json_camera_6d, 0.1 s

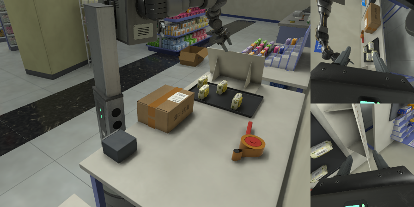R 522 -405 1550, 59 62 52, 51 -78 35, 61. L 66 -573 1737, 20 69 -69, -6 71 70, 66. Base. Camera 1494, 0 -87 -49
{"right": {"position": [0.522, -0.405, 1.550], "rotation": [-0.629, -0.059, 0.776, 0.510, -0.784, 0.354], "gripper": 0.061}, "left": {"position": [0.066, -0.573, 1.737], "rotation": [-0.978, 0.099, -0.185, -0.060, 0.714, 0.697], "gripper": 0.066}, "base": [0.000, 0.000, 0.000]}

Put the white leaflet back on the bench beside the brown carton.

{"right": {"position": [0.543, -0.400, 1.555], "rotation": [-0.618, -0.032, 0.786, 0.507, -0.780, 0.367], "gripper": 0.061}, "left": {"position": [0.066, -0.573, 1.736], "rotation": [-0.978, 0.098, -0.185, -0.060, 0.714, 0.697], "gripper": 0.066}, "base": [0.000, 0.000, 0.000]}
